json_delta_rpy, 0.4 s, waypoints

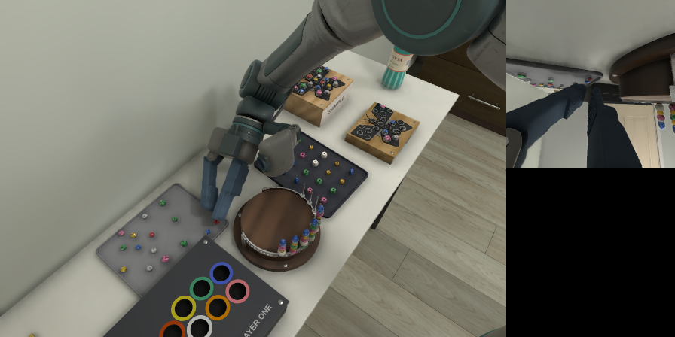R 595 -125 40, 1 86 -50, -97 13 21, 10. Base. Camera 410 145 565, 25 -58 -78, -92 -39 0

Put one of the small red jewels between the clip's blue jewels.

{"arm": {"position": {"x": 0.5, "y": 2.5, "z": -11.9}}, "base": {"forward": -0.1, "left": -0.2, "turn_left": 0.0}}
